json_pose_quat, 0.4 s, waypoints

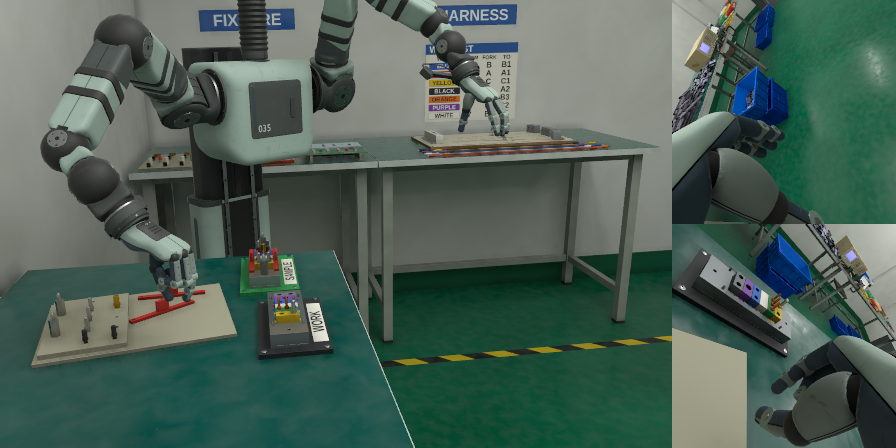R 502 -463 73, 7 4 -100, 86 50 8, 7, tips 12 25 104, 13 54 105, 6 37 62, -8 34 55. L 481 289 236, 0 0 -100, -100 0 0, 81, tips 13 10 103, 18 -89 104, 3 -89 105, -11 -90 102. Base. Camera 1299 -837 416, -73 63 -27, 66 75 -3
{"right": {"position": [0.502, -0.463, 0.073], "rotation": [0.020, 0.498, 0.866, 0.037], "gripper": 0.007, "thumb": [0.012, 0.025, 0.104], "index": [0.013, 0.054, 0.105], "middle": [0.006, 0.037, 0.062], "ring": [-0.008, 0.034, 0.055]}, "left": {"position": [0.481, 0.289, 0.236], "rotation": [0.000, 0.707, -0.707, -0.001], "gripper": 0.081, "thumb": [0.013, 0.010, 0.103], "index": [0.018, -0.089, 0.104], "middle": [0.003, -0.089, 0.105], "ring": [-0.011, -0.090, 0.102]}, "base": [0.000, 0.000, 0.000]}

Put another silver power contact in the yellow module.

{"right": {"position": [0.415, -0.553, 0.066], "rotation": [0.021, 0.556, 0.831, 0.032], "gripper": 0.008, "index": [0.012, 0.054, 0.105], "middle": [0.005, 0.036, 0.062]}, "left": {"rotation": [0.000, 0.707, -0.707, 0.000]}}
